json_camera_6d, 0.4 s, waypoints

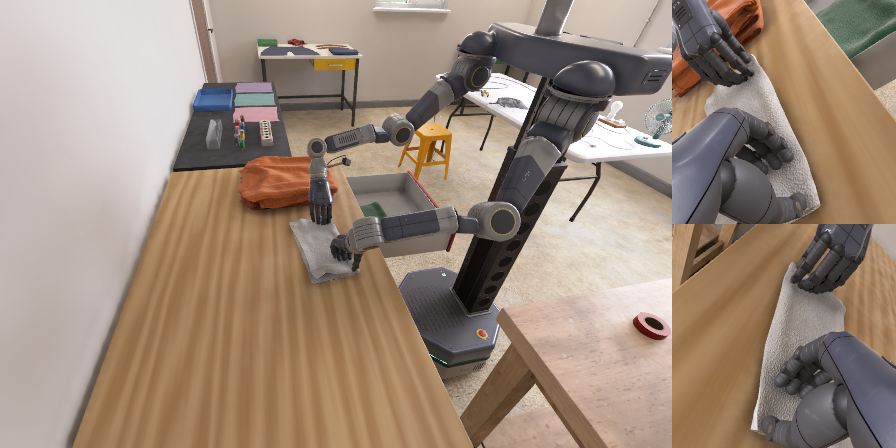R -39 -24 1125, -4 78 62, 18 62 -77, 30, tips 15 24 124, 21 69 125, 4 69 126, -12 70 121, -28 72 109. L 45 114 957, -3 78 62, 33 59 -73, 32, tips 15 -23 125, 21 -70 125, 4 -71 125, -13 -71 122, -27 -73 109. Base. Camera 1507, 4 -78 -62
{"right": {"position": [-0.039, -0.024, 1.125], "rotation": [0.984, -0.082, 0.160, 0.176, 0.618, -0.766], "gripper": 0.030, "thumb": [0.015, 0.024, 0.124], "index": [0.021, 0.069, 0.125], "middle": [0.004, 0.069, 0.126], "ring": [-0.012, 0.070, 0.121], "little": [-0.028, 0.072, 0.109]}, "left": {"position": [0.045, 0.114, 0.957], "rotation": [0.943, -0.183, 0.276, 0.330, 0.595, -0.733], "gripper": 0.032, "thumb": [0.015, -0.023, 0.125], "index": [0.021, -0.070, 0.125], "middle": [0.004, -0.071, 0.125], "ring": [-0.013, -0.071, 0.122], "little": [-0.027, -0.073, 0.109]}, "base": [0.000, 0.000, 0.000]}

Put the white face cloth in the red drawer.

{"right": {"position": [-0.039, -0.017, 1.131], "rotation": [0.984, -0.081, 0.161, 0.176, 0.618, -0.766], "gripper": 0.030, "thumb": [0.015, 0.024, 0.124], "index": [0.021, 0.069, 0.125], "middle": [0.004, 0.069, 0.125], "ring": [-0.012, 0.070, 0.121], "little": [-0.028, 0.072, 0.110]}, "left": {"position": [0.046, 0.121, 0.963], "rotation": [0.944, -0.182, 0.276, 0.329, 0.596, -0.733], "gripper": 0.032, "thumb": [0.015, -0.024, 0.125], "index": [0.021, -0.070, 0.125], "middle": [0.004, -0.070, 0.125], "ring": [-0.013, -0.070, 0.122], "little": [-0.027, -0.073, 0.109]}, "base": [0.001, 0.000, 0.000]}
